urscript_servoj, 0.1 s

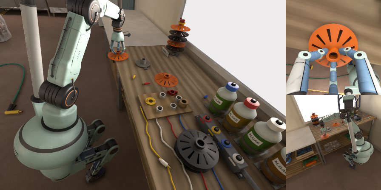R joints -35 17 81 -9 70 165, 460 288 841, 0 0 -100, -61 -79 0, 31, tips 0 -24 146, 21 11 146, -21 11 146. Torso joints 26. Base. Camera -47 -575 1324, 51 53 -67, 78 -62 10
servoj([-0.6183, 0.3041, 1.4091, -0.1508, 1.2256, 2.8814])
rq_move(199)
set_thumb([0.000, -0.024, 0.146])
set_index([0.021, 0.011, 0.146])
set_middle([-0.021, 0.011, 0.146])
set_torso([0.026])
set_base([0.000, 0.000, 0.0000])

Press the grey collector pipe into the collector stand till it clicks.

servoj([-0.6163, 0.3054, 1.4161, -0.1508, 1.2172, 2.8805])
rq_move(226)
set_thumb([0.000, -0.013, 0.141])
set_index([0.005, 0.003, 0.139])
set_middle([-0.007, 0.004, 0.139])
